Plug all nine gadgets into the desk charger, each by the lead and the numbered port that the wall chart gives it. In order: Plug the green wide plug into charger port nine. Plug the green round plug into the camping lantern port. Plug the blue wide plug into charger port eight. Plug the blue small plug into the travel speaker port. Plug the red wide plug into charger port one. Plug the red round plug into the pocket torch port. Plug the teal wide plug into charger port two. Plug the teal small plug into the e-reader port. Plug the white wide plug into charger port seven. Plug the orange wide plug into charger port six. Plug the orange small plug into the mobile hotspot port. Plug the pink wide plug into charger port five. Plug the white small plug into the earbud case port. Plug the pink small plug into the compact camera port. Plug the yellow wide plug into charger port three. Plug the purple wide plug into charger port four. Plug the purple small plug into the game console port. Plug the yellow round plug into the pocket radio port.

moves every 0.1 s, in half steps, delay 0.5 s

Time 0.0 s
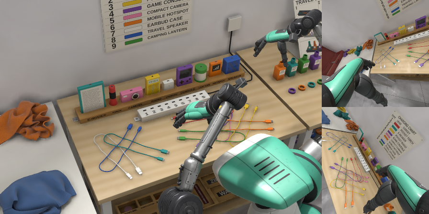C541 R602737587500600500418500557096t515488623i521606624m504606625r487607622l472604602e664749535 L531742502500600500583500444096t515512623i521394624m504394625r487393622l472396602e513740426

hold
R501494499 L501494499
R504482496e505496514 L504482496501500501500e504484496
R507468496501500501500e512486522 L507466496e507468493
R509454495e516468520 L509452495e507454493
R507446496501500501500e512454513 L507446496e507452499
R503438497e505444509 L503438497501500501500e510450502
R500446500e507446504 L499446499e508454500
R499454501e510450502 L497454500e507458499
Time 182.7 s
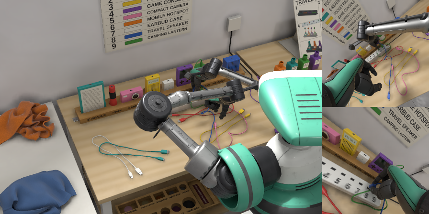C541 R539807627497600504464495593000t515538624i516556626m506545563r490542556l478542551e626770565 L557781562501600500541500409013t515473625i515433626m506457574r490460566l479461559e494717494

R500512497
R500512500
R500510500
R500508500500502500500
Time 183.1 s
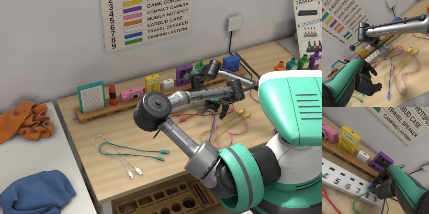C541 R539809627497600504466495594000t515538624i517556626m506545563r490543556l478542551e626770565 L557781562501600500541500409013t515473625i515433626m506457574r490460566l479461559e494717494

hold
hold
R501510499500502500500t502517494i502482493
R503512500500504500500t504525489i504473487
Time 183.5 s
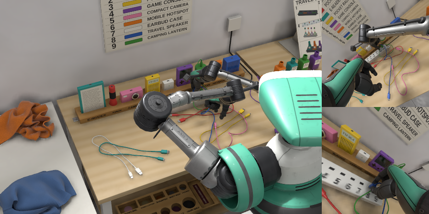C541 R539810627497600504467495594000t514538624i517556626m506545563r490543556l478542551e625770565 L557781562501600500541500409013t515473625i515433626m506457574r490460566l479461559e494717494

R501514501t505528488i505471486
R501518501
R501520501
R503524500i506471485
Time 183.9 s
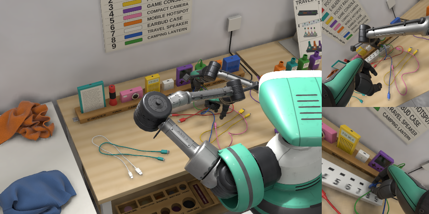C541 R539810627496600505468494595000t514538624i517556626m506545563r490543556l478542551e625771565 L557781562501600500541500409013t515473625i515433626m506457574r490460566l479461559e494717494

R503526500
R503528500
hold
R501524501
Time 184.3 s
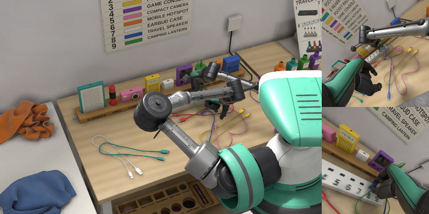C541 R539811627496600505470494595000t513540624i516557626m506545563r490543556l478542551e625771564 L557781562501600500541500409013t515473625i515433626m506457574r490460566l479461559e494717494

hold
hold
R503512503t505524489i505474487m500500501
R504502502t503510495i502487494m500501503r500500503l501499503
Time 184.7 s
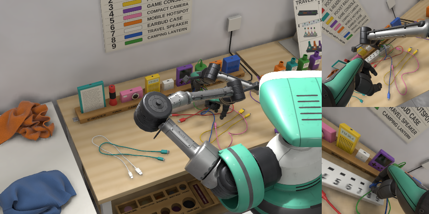C541 R539812627496600506470493595000t513540624i516557626m506545563r490543556l478542551e625771564 L557781562500600500541500409013t515473625i515433626m506457574r490460566l479461559e494717494

Rt502495500i500503499m500497507r501497505l501498507
R501500501t501489501i499508500m500498509r500498505l500498505
R501492501t502489501i499510500m500499508
R500484500t501490501m499501506r500500502l500500502
R500474500t501493500i500502500m499501504r500500502
R500466500t500498500r500500502
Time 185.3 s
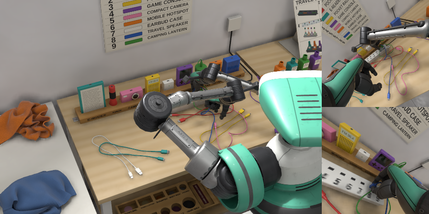C541 R539812627496600505470494595000t514539624i516557626m507545564r490543557l478541552e625772564 L557781562501600500541500409013t515473625i515433626m506457574r490460566l479461559e494717494

R500464500t500502500m500500499r500500502l501500501
R501468499r500500502
R501480499r500500502
R500492500
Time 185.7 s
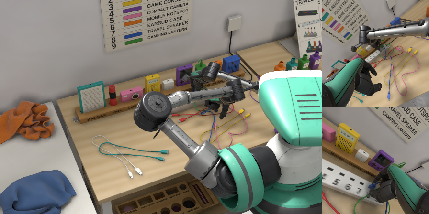C541 R539811627497600505470494595012t515528624i515566625m506543574r490540562l478539557e625771564 L557781562501600500541500409013t515473625i515433626m506457574r490460566l479461559e494717494

hold
hold
R506490489
R514480476
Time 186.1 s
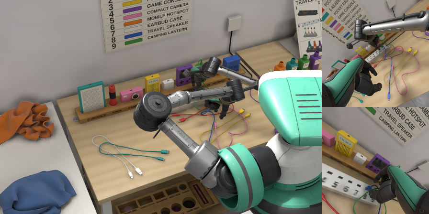C541 R539804627496600505470494595013t516527624i516566625m506544575r490540565l479539559e625769565 L557781562501600500541500409013t515473625i515433626m506457574r490460566l479461559e494717494

R528468463
R544460453e557504515
R568454453497496500500
R591452459496494498500
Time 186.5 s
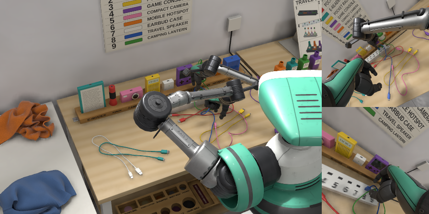C541 R539803627497600505470494595012t516528624i516566625m506544574r490540566l479539559e625768565 L557781562501600500541500409013t515473625i515433626m506457574r490460566l479461559e494717494

R611454473494492497500
R622458482494492497500
R629460489495492494500
R628462491495492494500e609484488
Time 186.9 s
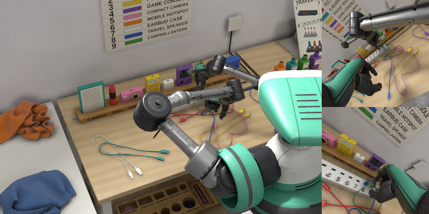C541 R544797621496600505470494595012t516528624i516565625m506544574r490540566l479539559e633770567 L557781562501600500541500409013t515473625i515433626m506457574r490460566l479461559e494717494

R615464491494492497500
R599468492494492497500
R571478494
R547486497497496497500
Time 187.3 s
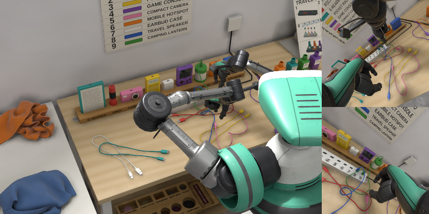C541 R565788614497600503465496594012t516528624i516565625m506544574r490540566l479539559e653770569 L557781562501600500541500409013t515473625i515433626m506457574r490460566l479461559e494717494

R523494498
R508496500
hold
hold
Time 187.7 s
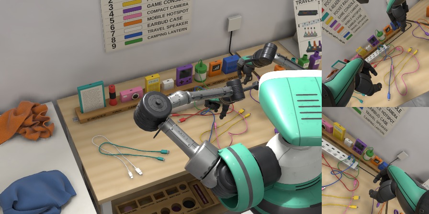C541 R588781612499600501460499592012t516528624i516565625m506544574r490540566l479539559e673768566 L557781562501600500541500409013t515473625i515433626m506457574r490460566l479461559e494717494

hold
Lt500504501i500494501
Lt499516502i499482502
Lt500529501i500470500
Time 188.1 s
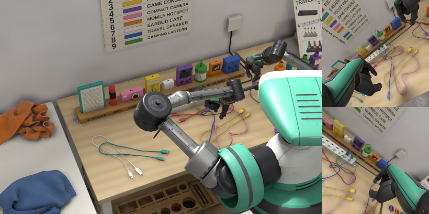C541 R595779612500600500459500591012t516528624i516565625m506544574r490540566l479539559e678766564 L557781562501600500541500409013t515473625i515433626m506457574r490460566l479461559e494717494

Lt500532497i500470496
Lt500523496i501481496
Lt500512497
hold
hold
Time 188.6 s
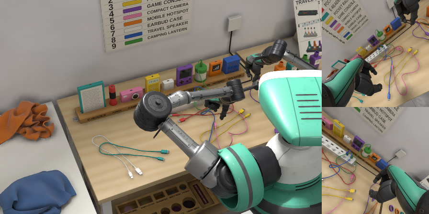C541 R595779612500600500459500591012t516528624i516565625m506544574r490540566l479539559e678766564 L557781562501600500541500409023t515479626i515425627m506457574r490460566l479461559e495717494

hold
L499500499t500498501i500501500
R499498496497496503500 L497504497500494500500t500489501i500506501
R496494490493490507500 L497510494500488500500t500485501i500511501
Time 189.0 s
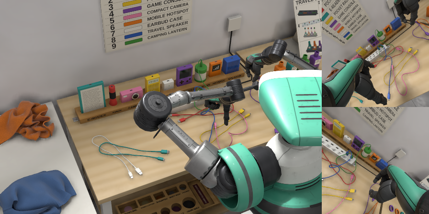C541 R595779612500600500459500591012t516528624i516565625m506544574r490540566l479539559e678766564 L557781562501600500541500409069t515511623i515397625m506457574r490460566l479461559e495717494

R492490483487480512500 L496518490499480501500i499509500
R490488477480472516500 L493524487499472501500i500506498
R486486470472466520500 L489532483500462500500i500508490
R484484465468460524500 L488538481500456500500t500500497i501511483e522502526
R480480464468458527500 L487538480500454500500t500495493i501510484
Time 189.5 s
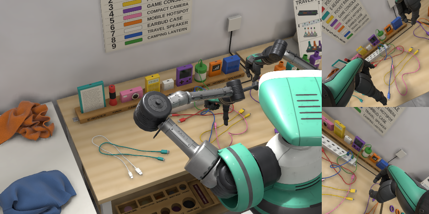C541 R594779611499600498457501590012t516528624i516565625m506544574r490540566l479539559e678766564 L557782562501600500543500410062t515507624i515403626m506457574r490460566l479461559e494717494

R480480464468458527500 L487538480499454501500t501489485i501509491
R480482464467458526500 L487538480499454501500t500490484i501510498
R480484464467456526500 L487542480499454501500t501490489i501505500
R480484464467456526500 L487548480500454500500t501490495i501505500
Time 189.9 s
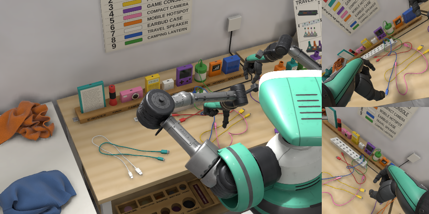C541 R592776606489598482439508579012t516528624i516565625m506544574r490540566l479539559e679767563 L555788559501600500562500421045t515496624i515416620m506457574r490460566l479461559e497718497

R480484464468458527500 L488556481500456500500t500495500i500502500e516526529
R480486467471464524500 L489560483500460500500t499500500i501505499m500500499r500500499l500500499e516530526
R481488471475468520500 L489558483500466500500t500503500i500501500m500499500r500500501l500500501e512532522
R488490478483476514500 L492548486500474500500t501497499m500500501r500500501l500500501e506530516
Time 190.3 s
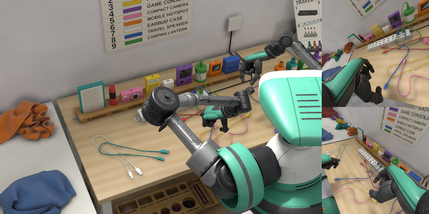C541 R587772597482588456417510555012t516528624i516565625m506544574r490540566l479539559e676770564 L552795555500600500584500445027t516484609i517429608m506457574r490460566l479461559e500720503

R492494486488484508500 L496534490500484500500m500500501e505522512
L499516496500492500500e503512506
Lt500498499i500503499m500500499r500500498l500500499e501502501
R499498499500500500500 Lt500499500i500499500r500500499
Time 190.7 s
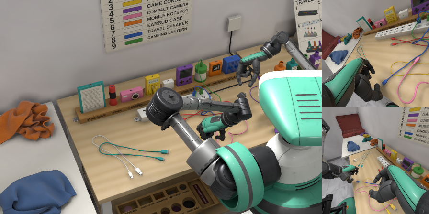C541 R583769590483573434404503529012t516528624i516565625m506544574r490540566l479539559e668774565 L550807551500600500596500473019t516479607i518433607m506457574r490460566l479461559e504725508

R499500499 Li500499500
L500500500l501500500
L500508500
L500516500m500500501
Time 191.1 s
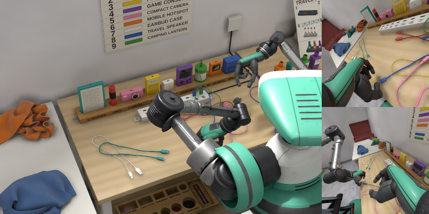C541 R582767587486567427402500519012t516528624i516565625m506544574r490540566l479539559e663776566 L549813550500600501599500483016t517475606i517432608m506456575r490460567l478461560e505730511

L500526500500502500500
L500534500
L500540500500502500500
L500540500
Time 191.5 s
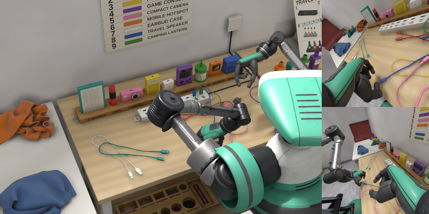C541 R582767587486567427402500519012t516528624i516565625m506544574r490540566l479539559e663776566 L549813550500600501598500483015t517474606i517432607m506456574r490460566l479461559e505730511

L500534500500502500500
L500526500
L500516500
L500508500e507498504
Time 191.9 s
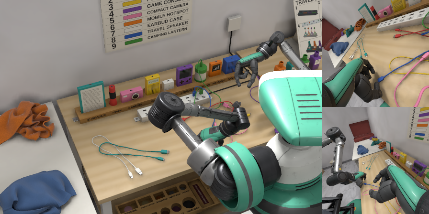C541 R582767587486567427402500519012t516528624i516565625m506544574r490540566l479539559e663776566 L549819550500600500598500482015t517474606i517432607m506457575r490460566l479461559e505733512

hold
hold
L501500499
hold
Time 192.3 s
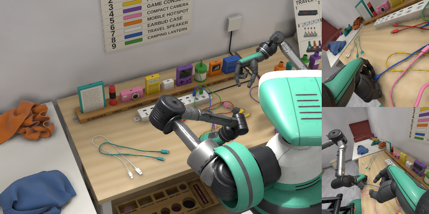C541 R582767587486567427402500519012t516528624i516565625m506544574r490540566l479539559e663776566 L549826550500600500598500481015t517474606i517432607m506457575r490460566l479461559e506737513

hold
Li499500501
L499502499
hold
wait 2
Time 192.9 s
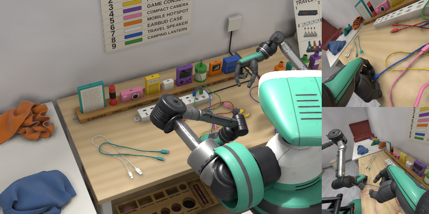C541 R582767587486567427402500519012t516528624i516565625m506544574r490540566l479539559e663776566 L549826550500600501598500481015t517474606i517432607m506457575r490460566l479461559e507737514

Lt500495500i500504500
L501500499
Li501504500
Li500504501
Lt500498500i500504500
Li500504500
Lt501497500i501505500
Lt501497500
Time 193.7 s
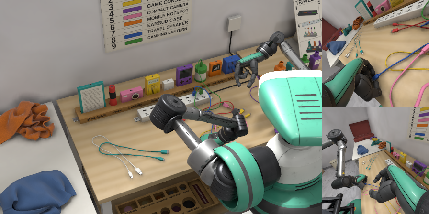C541 R582767587486567427402500519012t516528624i516565625m506544574r490540566l479539559e663776566 L549826550500600501598500481009t517470606i518436607m506457575r490460566l479461559e507737514

Lt500497500i500504500
Lt500500499i500501499m500500499
L500500500t500498498i500503498m500500498r500500499l500500499
L500498500t501494497i501506497m500500497r500500497l500500497
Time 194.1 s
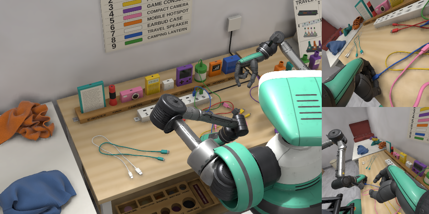C541 R582767587486567427402500519012t516528624i516565625m506544574r490540566l479539559e663776566 L549826550500600500598500481005t517468606i518440607m506457575r490460566l479461559e507737514

L500492500t501492496i501507496m500500497
L500478500m500500497r500500497l501500497
L500464500t501491496i502509496m500500497r500500497
R499496496 L500450500500502497500m500500497l501499498
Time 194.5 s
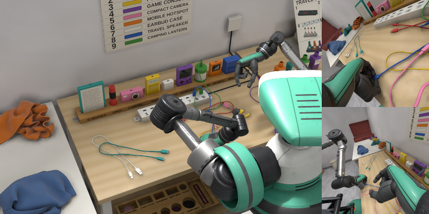C541 R582767587486567427402500519012t516528624i516565625m506544574r490540566l479539559e663776566 L549826550500600501598500481003t517467606i518442607m506457574r490460566l479461559e507737514

R496492493 L501440504502504490500m500500497r500500497l500499498
R491484487 L504438510504506480500i501509495m500500497l500500498
R485478481 L507440513507510469500m500500497r500499497l500500498
R481474477 L509452519507516458500e440488436
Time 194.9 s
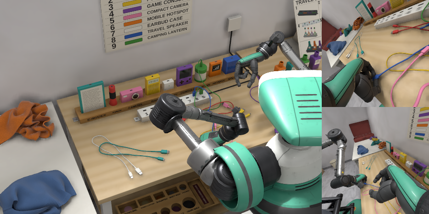C541 R582767587486567427402500519012t516528624i516565625m506544574r490540566l479539559e663776566 L549823550500600501598500481002t518466606i518442607m506456570r490460562l479461556e506736513

R480474475 L510462523509520448500m500499497l500499499
R480482478 L512468527511520444500
R481492482 L512470527511520444500r500499499l500499499
R483504488e499500499 L515472527509522442500
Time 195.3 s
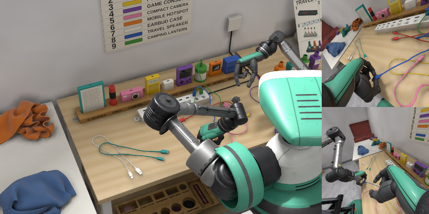C541 R581765585486567427402500519012t516528624i516565625m506544574r490540566l479539559e663775566 L550812551510600502597491478001t518466606i519443608m506456566r490460559l479460553e502731508

R488512492 L515472527511522441500
R490518495 L516472529511520441500r499499499
R489522494 L514474530511520441500
R489522494 L514476530511520441500
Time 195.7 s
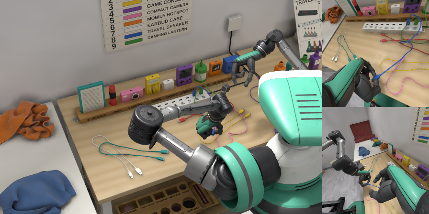C541 R577761581486567427402500519012t516528624i516565625m506544574r490540566l479539559e661775566 L554804556544590504584460464002t518466606i518443608m506455563r490459557l478459552e489731495

R489524494 L514478530511520441500
R489522497 L517478530512520442500
R489522497 L517476530511520444500
R490520495 L517480528509518448500
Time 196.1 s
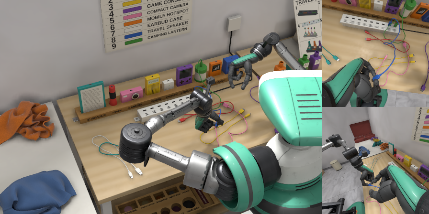C541 R574764579486567427402500519012t516528624i516565625m506544574r490540566l479539559e661775566 L558797561576565500556434450002t518466606i518443608m506455563r490458556l478459551e482739483

R492516494 L516482523509516454500
R494510497 L514488517507512466500e512540513
R496506498 L510492510504506477500e509524513
L505496506502502487500
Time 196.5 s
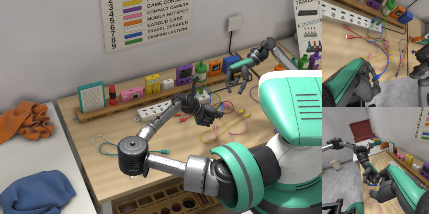C541 R572768578486567427402500519012t516528624i516565625m506544574r490540566l479539559e660778565 L562790567595530491519423439002t518466606i518443608m506455563r490458556l478459551e480750480

L503498500
hold
hold
hold
